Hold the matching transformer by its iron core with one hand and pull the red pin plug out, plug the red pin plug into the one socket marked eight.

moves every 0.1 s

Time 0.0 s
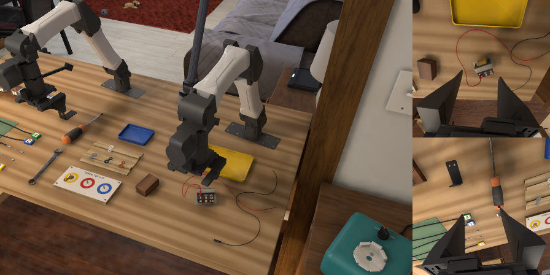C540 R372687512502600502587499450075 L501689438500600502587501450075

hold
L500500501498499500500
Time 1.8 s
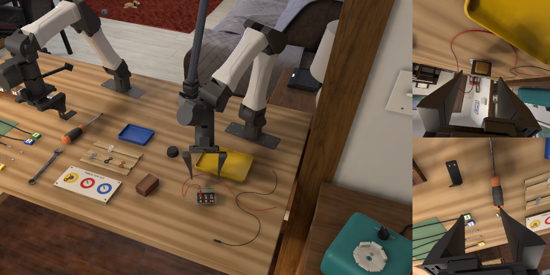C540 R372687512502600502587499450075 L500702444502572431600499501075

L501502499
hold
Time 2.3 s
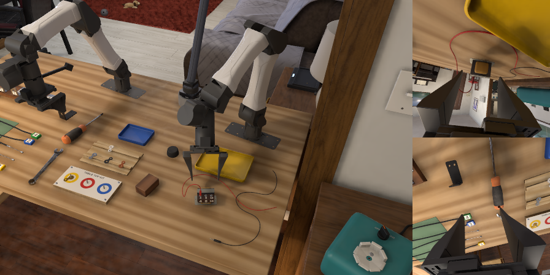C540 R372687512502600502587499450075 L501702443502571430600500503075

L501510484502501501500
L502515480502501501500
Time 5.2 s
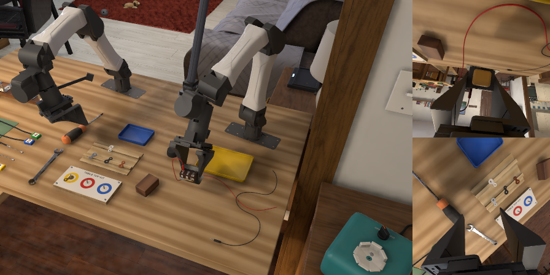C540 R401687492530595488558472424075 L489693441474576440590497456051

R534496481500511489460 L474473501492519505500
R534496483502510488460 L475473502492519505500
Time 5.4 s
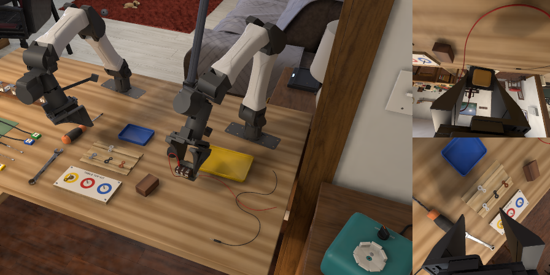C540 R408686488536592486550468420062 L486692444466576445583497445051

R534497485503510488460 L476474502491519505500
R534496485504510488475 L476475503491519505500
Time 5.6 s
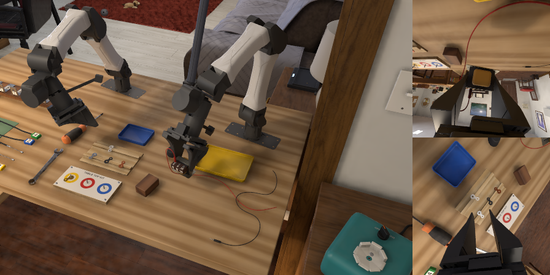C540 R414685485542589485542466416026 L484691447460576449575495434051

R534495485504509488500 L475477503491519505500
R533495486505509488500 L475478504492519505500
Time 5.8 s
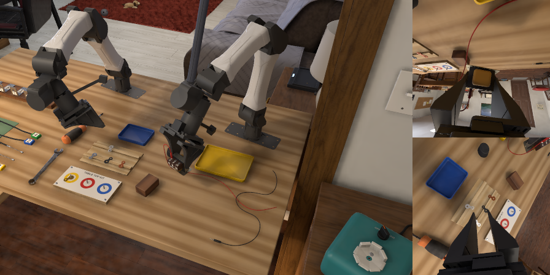C540 R421684483549586485534466412026 L481691450454576454566494425051

R532494487505509488500 L474478506492520506500
R531493488505508488500 L474477506491520507500
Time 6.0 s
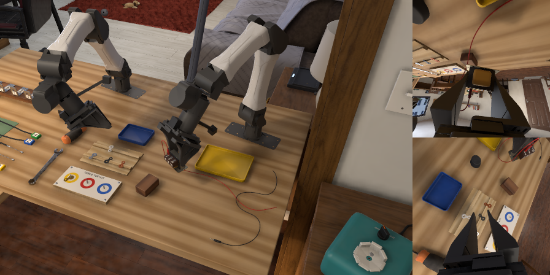C540 R427682480554582485525466409026 L478691453449576460555494417051

R530493489506507488500 L473478506491520507500
R531492490508507487500 L473479506491520507500
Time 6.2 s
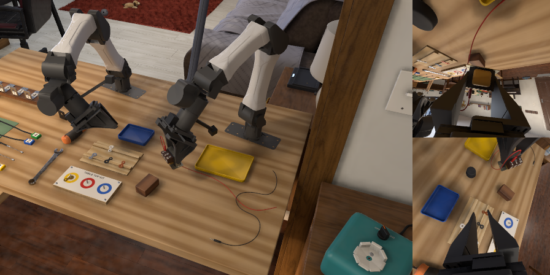C540 R433680478560578486518469407026 L475690456444576466544492410051

R531491490508507487500 L473479507491520508500
R530491491508507488500 L473479507492520508500
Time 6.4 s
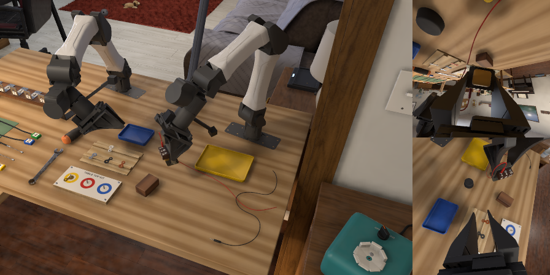C540 R439678477566574487511473404026 L473690459440575473531491405051

R529491492508506489500 L472480507492520508500
R528491494509505489500 L472480508492520508500
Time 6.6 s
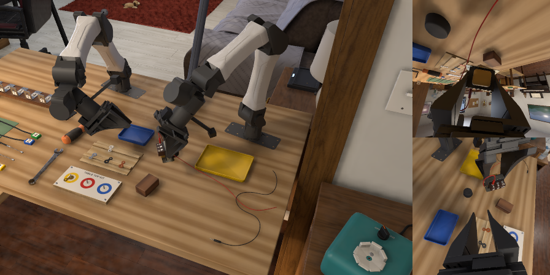C540 R445676476571569488505478403026 L470690462437575480519490402051

R527492495510505489500 L472480508492520508500
R522494496509504491500 L474479506493517508500
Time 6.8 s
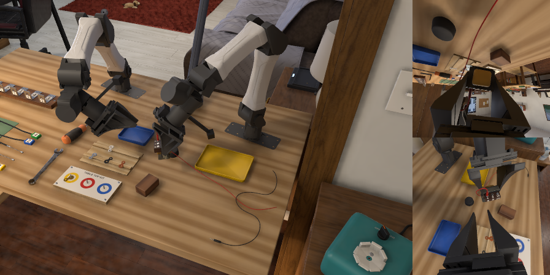C540 R450675475576565490500484401026 L467690465434575488506489401051

R516496497506502493500 L478479502494513509500
R509498498504501496500 L481480498
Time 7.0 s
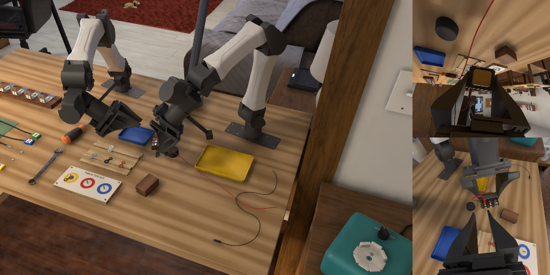C540 R452674475578562492499488401026 L466690467433574492499489401051

R505500498
L485480493495502508500
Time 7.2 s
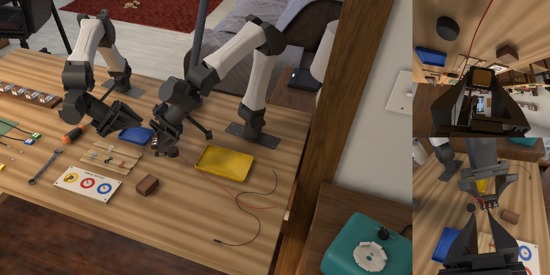C540 R453674474578562492498489401026 L466690467433574492499489401051

hold
hold
R506506497500500499490
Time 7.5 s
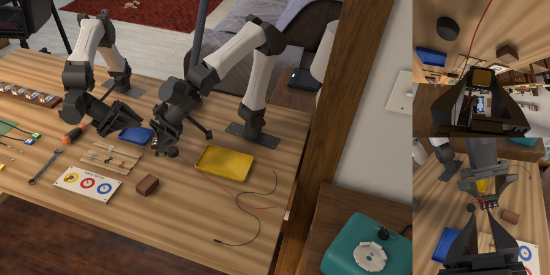C540 R453674474578562492498489401026 L466690467433574493498489401051

R512511496501500498500
R516515496502500498500
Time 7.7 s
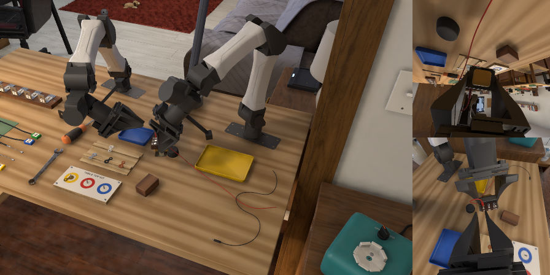C540 R455675474579561492498489401016 L466690467433574493498489401051

R517516497
R517516497502501499500
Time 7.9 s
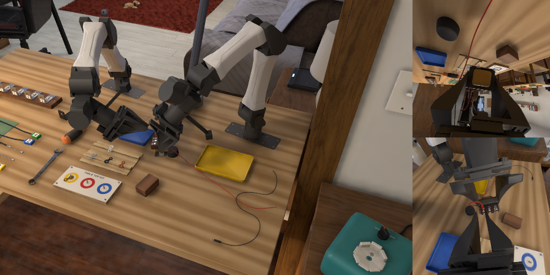C540 R458678473579560492498490401016 L466690467433574493498489401051

R516515498
R514513499
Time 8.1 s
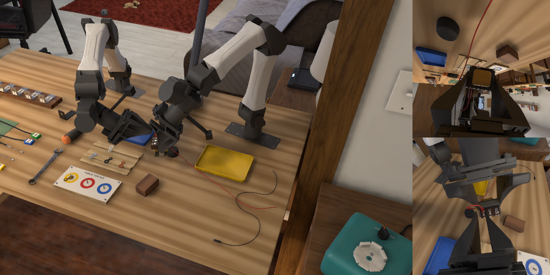C540 R461681472580560492497491400016 L466690467433574493498489401051

R510510499
R506508499
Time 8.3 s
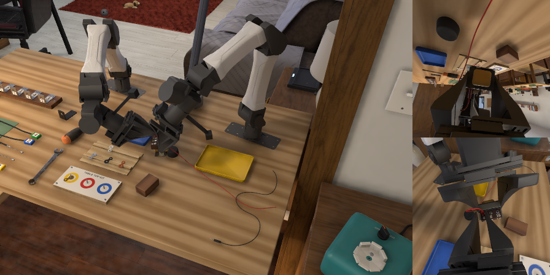C540 R463682472580560492497491400016 L466690467433574493498489401051

hold
hold
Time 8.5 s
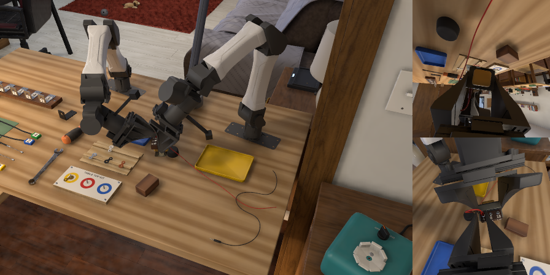C540 R464682472580560492497491400016 L466690467433574493498489401051

hold
R502503499
R503503498
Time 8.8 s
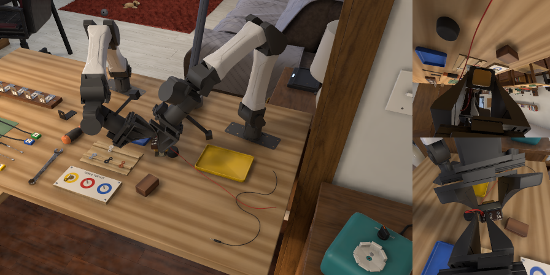C540 R464682472580560493497491400016 L466690467433574493498489401051

R502502498
R501501498
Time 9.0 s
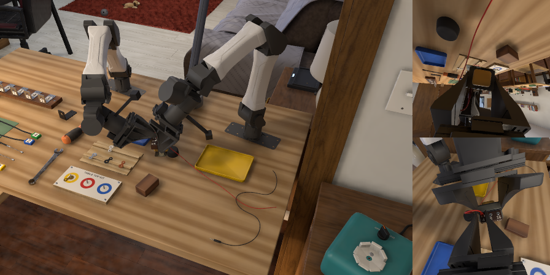C540 R464683472580560493497491400016 L466690467433574493498489401051

R501501498500500500484
hold
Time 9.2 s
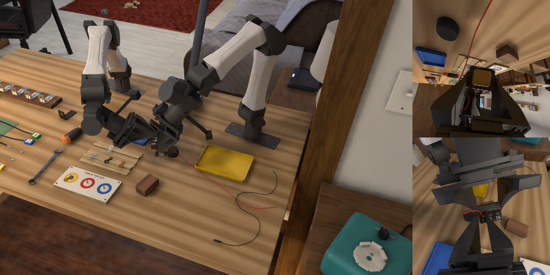C540 R464682472580560492497491400006 L466690467433574493498489401051

R501502500
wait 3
R503489500497499497500 L493491495497501504500
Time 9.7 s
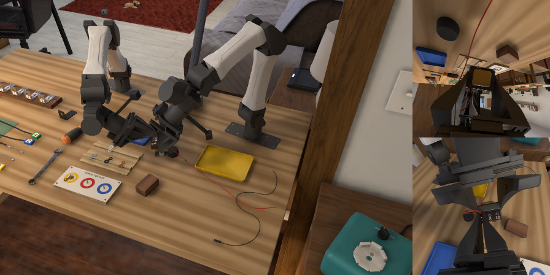C540 R464682472580560492497491400005 L466690467433574493498489401051

R504476501494498493500 L500501497498500499500
R506466502491497490500 L506509501500500496500
